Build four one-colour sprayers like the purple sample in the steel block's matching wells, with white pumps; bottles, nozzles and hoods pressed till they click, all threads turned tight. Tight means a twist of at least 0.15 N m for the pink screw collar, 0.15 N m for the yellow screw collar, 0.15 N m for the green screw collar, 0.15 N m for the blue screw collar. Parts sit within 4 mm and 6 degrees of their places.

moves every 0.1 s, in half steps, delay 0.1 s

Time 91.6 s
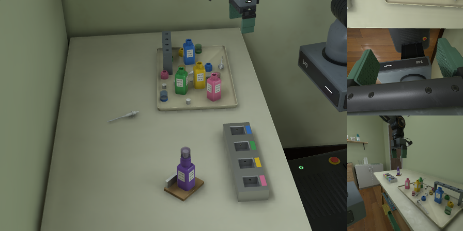C535 R545701656500600500473500596094e622622672

hold
R500506500
R500518500e500518500
R500534500e500536500
R500548500e500546500
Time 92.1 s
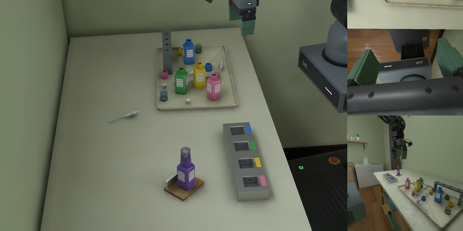C535 R545704656500600500473500596094e622623672

R500552500e498544499
R500548500e498542499
R500542500e500542500
R500542500e500542500
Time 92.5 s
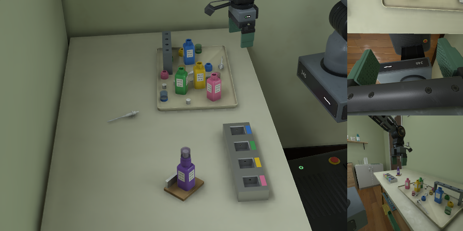C535 R545715656500600500473500596094e622633672

R500536500e502542501
R500520500e506534502
hold
hold
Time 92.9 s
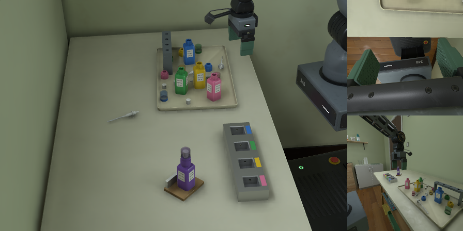C535 R545721656500600500473500596094e622641672

hold
hold
R500502500
B505500504
B519500513
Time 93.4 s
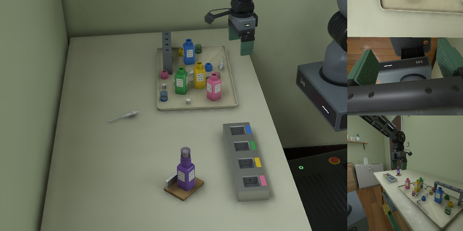C535 R545720656500600500473500596094e622641672

B534501524
B544501530
B544501530
B535501523
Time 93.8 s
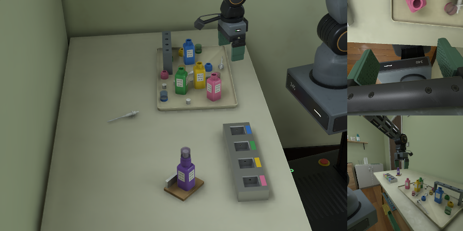C535 R535721647500600500467500594094e611641667

B518500513
hold
hold
hold
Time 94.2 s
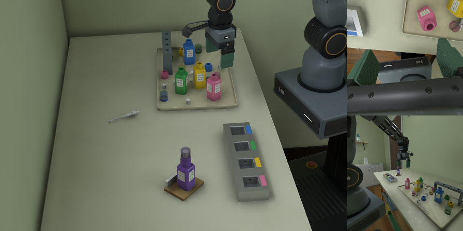C535 R527721639500600500463500593094e603641663

hold
hold
hold
R496496515500494500460
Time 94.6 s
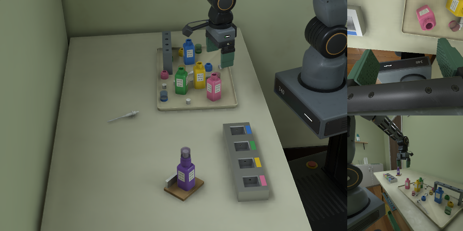C535 R527721639500600500463500593094e603641663

R491498533500488500460
R487522548500482500460
R485552554500476500500
R487574546502474501464
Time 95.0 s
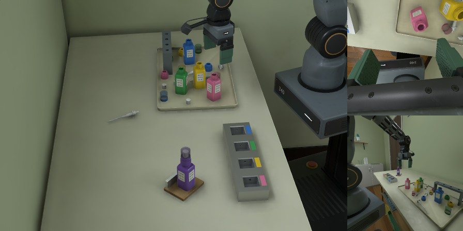C535 R526722645500600499456500590088e602641664

R491578533502476501500
R495568517500482500500
R498552506500488500500
R500528500500494500500
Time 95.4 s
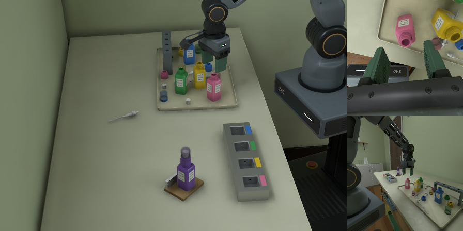C535 R524737652500600500441500581052e595643664

R500510500
hold
hold
R500516500502500501500
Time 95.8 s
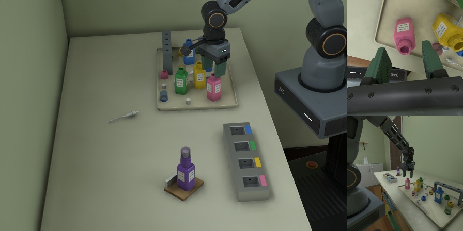C535 R524741653500600500439500579052e593644663

R502536501
R502552501
R500558500
R500552500
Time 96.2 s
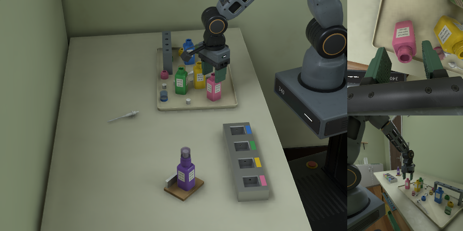C535 R524747653500600500439500579052e589645663

R500536500
R502518501
hold
hold
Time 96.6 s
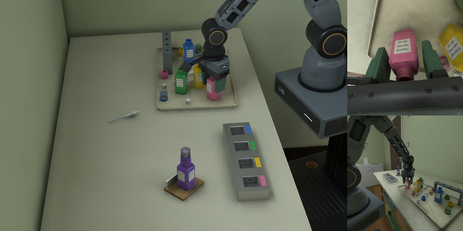C535 R524755653500600501439500579052e584647662

R500500500500498500460
R500500500500498500460
R500500500500500500460
hold
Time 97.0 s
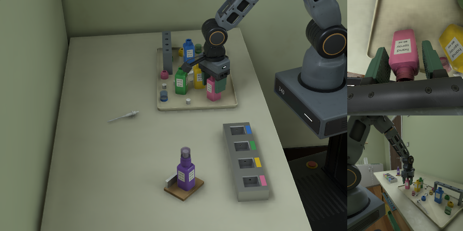C535 R524755653500600501439500579052e584647662

R500500500500500500460
R498500499500500500460
hold
hold
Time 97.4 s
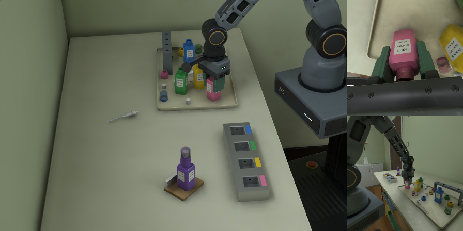C535 R524755653500600501439500579037e584647662

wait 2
R501476496500498500500
R503452488500492500500
R509440461500486500500
R513444431500480500500
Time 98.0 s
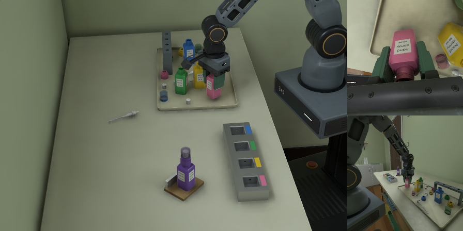C535 R524751652500600500437499578037e587646662

R517454409500476500500
R521464402500474500500
R520472398499474498500
R521478394499474498500
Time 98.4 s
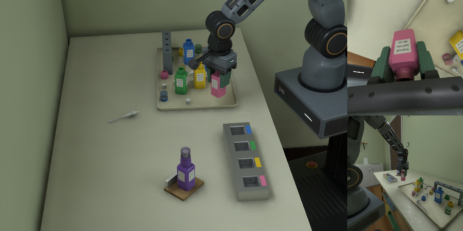C535 R527741635499600501425499566037e593644659

R521482394498474499500
R521486394500474500500
R521488394500474500500
R521492394498474499500
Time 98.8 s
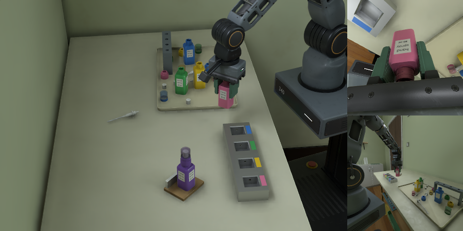C535 R531736612500600501414499551037e593645652

R521494394498474499500
R521496394498474499500
R522498392498476499500
R521500394500476500500
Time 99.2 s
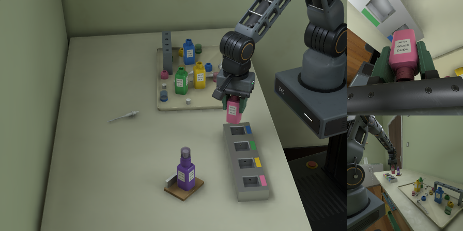C535 R535735590500600501406499534037e590649642

R521504394500474500500
R521506394498474499500
R521510394498474499500
R521514394498474499500
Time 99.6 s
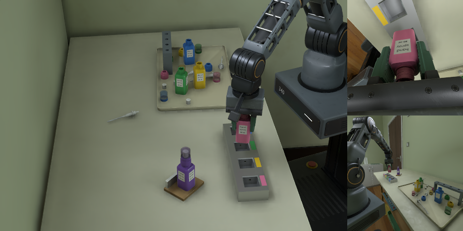C535 R539735568500600501401500516037e588655630

R520522398500476500500
R517528407500476500500
R512538433498482499500
R506540462498488499500
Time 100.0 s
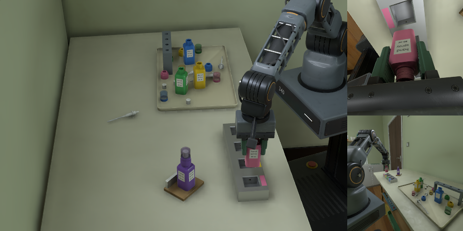C535 R543739546500600501400500498037e586668616

R502526486498494499500
R499510496
hold
R498500499500500500500
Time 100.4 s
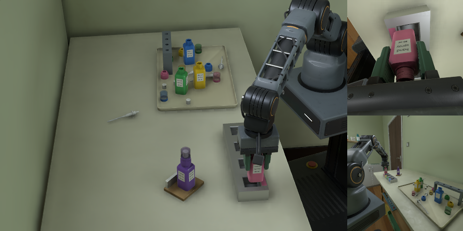C535 R544744541500600500400500492037e585672612

hold
R499500502
R493500502
R485500502500498500500
R487500503
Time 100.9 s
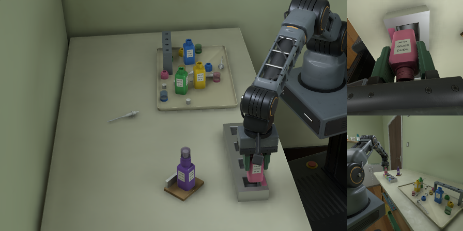C535 R544744541500600500400500492037e584673612

hold
R500500500
hold
R500502500
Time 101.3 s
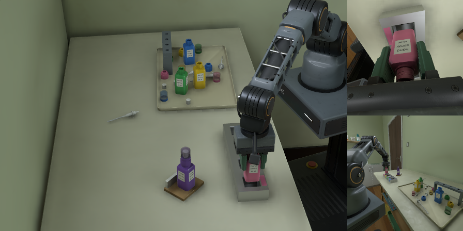C535 R542744541500600500400500491037e584673611

R500510500
R500522500
R501536498500502500500
R501542498
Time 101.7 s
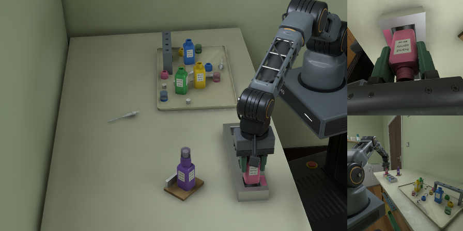C535 R542747541500600501400500491037e583674611

R500538500
R499530502
R499526502
R500528500
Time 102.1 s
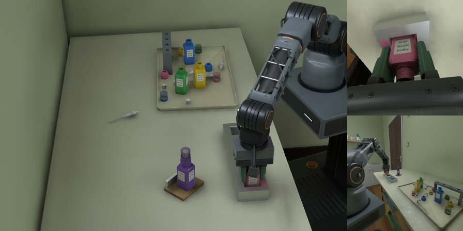C535 R542754541500600501400500492037e583677610

R500530500
hold
hold
R499512502
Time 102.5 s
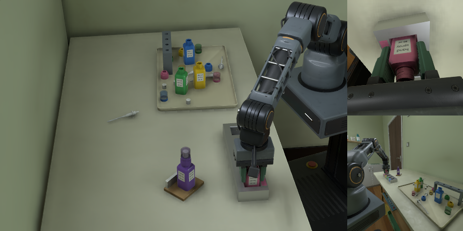C535 R542754541500600500400500492037e582677609

R500500500
R499496502
hold
hold
R499496502502500501515
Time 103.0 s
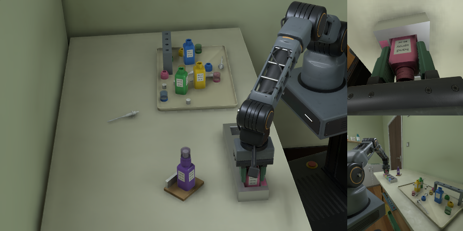C535 R542754541500600500400500492037e583676610

hold
hold
hold
hold
hold
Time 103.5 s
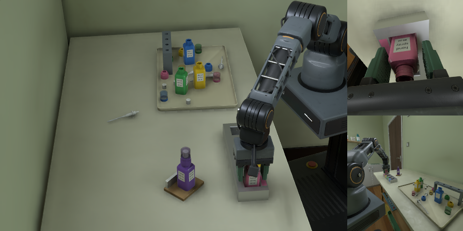C535 R542754541500600501400500492052e583676610

hold
hold
R500472500
R499444504500504500500
R493428533498516499500
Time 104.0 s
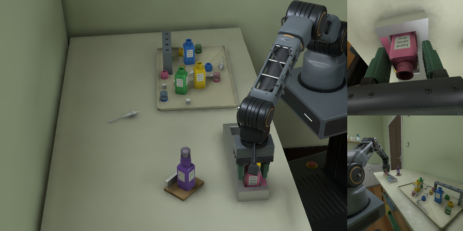C535 R542750541500600501400500492052e583676610

R484434566500528500500
R476446593500534500500
R473460605500536500500
R472472610500536500500
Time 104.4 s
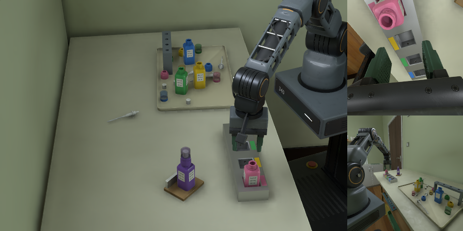C535 R539738556500600500401500512052e585664620

R471478612502536501500
R473482613502536499500
R473484613501536498500
R470488614500536500500
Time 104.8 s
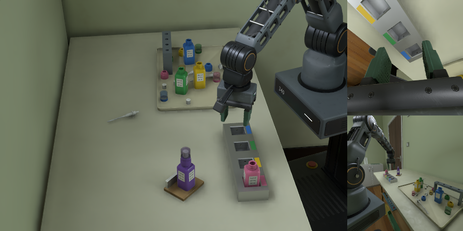C535 R533733579500600500407500537052e587653635

R470490614502536501500
R470492614502536501500
R472494615500536500500
R472496615500536500500
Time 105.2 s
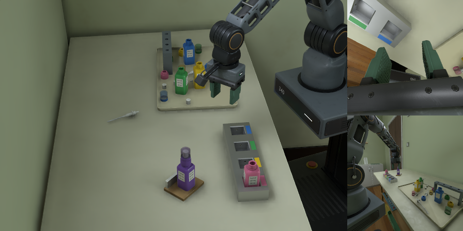C535 R528731603500600500420500560052e590647647

R470498614502536501500
R470500614502536499500
R470502614501536498500
R470504616500536500500
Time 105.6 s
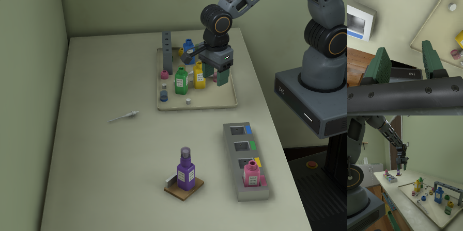C535 R523730627500600500438500579052e593644656

R470506616502536501500
R470508614502536501500
R471512612502536501500
R472520610502536501500
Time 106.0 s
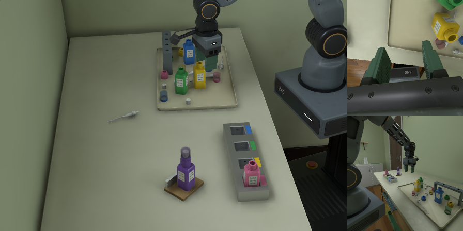C535 R517732651500600500461500592052e592644662

R473528605500534500500
R481540578500526500500
R488544544502518501500
R495530517502510501500
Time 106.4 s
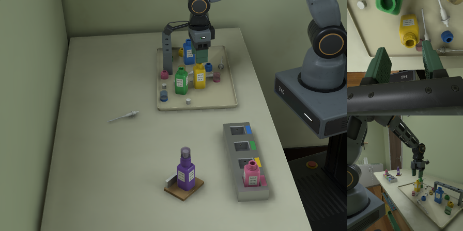C535 R513738670500600499482501598052e587646667

R498512506
hold
hold
hold
hold
